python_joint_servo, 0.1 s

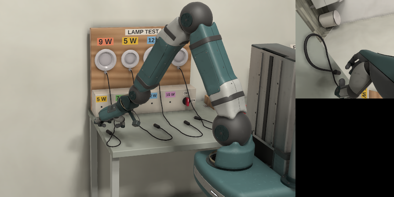R joints 60 20 128 -19 -53, 313 -472 810, -22 -58 -78, 94 -35 0, 20, tips 16 23 106, 17 71 107, 6 44 74. Torso joints 472. Base. Camera 704 1172 1444, -30 -91 -29, -95 30 2
arm.servo_j([1.046, 0.348, 2.226, -0.327, -0.923])
arm.gripper.move(0.020)
arm.move_thumb(0.016, 0.023, 0.106)
arm.move_index(0.017, 0.071, 0.107)
arm.move_middle(0.006, 0.044, 0.074)
torso.move(0.472)
base.move(0.000, 0.000, 0.000)

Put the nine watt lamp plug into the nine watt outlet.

arm.servo_j([1.052, 0.411, 2.201, -0.367, -0.925])
arm.move_thumb(0.017, 0.022, 0.106)
